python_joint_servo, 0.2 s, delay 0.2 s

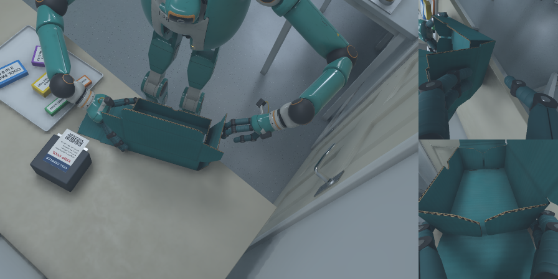R joints 57 37 -44 77 111 -61 20, 506 2 880, -7 86 -50, 100 9 1, 126, tips 0 -91 135, 12 77 144, -12 77 145. L joints 17 70 -2 108 104 -68 -48, 432 305 932, 27 -64 -72, -28 66 -69, 53, tips 0 36 146, 12 -34 147, -12 -34 146. Torso joints 473. Base. Camera 992 248 1963, -45 0 -89, -34 93 17
right.servo_j([0.994, 0.648, -0.772, 1.345, 1.937, -1.062, 0.344])
right.gripper.move(0.126)
right.move_thumb(0.000, -0.091, 0.135)
right.move_index(0.012, 0.077, 0.144)
right.move_middle(-0.012, 0.077, 0.145)
left.servo_j([0.292, 1.230, -0.028, 1.883, 1.810, -1.194, -0.837])
left.gripper.move(0.053)
left.move_thumb(0.000, 0.036, 0.146)
left.move_index(0.012, -0.034, 0.147)
left.move_middle(-0.012, -0.034, 0.146)
torso.move(0.473)
base.move(0.000, 0.000, 0.000)

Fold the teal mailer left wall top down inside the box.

right.servo_j([0.994, 0.644, -0.775, 1.338, 1.937, -1.069, 0.337])
right.move_thumb(0.000, -0.078, 0.143)
right.move_index(0.012, 0.067, 0.147)
right.move_middle(-0.012, 0.065, 0.149)
left.servo_j([0.522, 1.174, -0.169, 1.743, 1.839, -1.355, -0.978])
left.gripper.move(0.054)
left.move_thumb(0.000, 0.036, 0.145)
left.move_index(0.012, -0.037, 0.147)
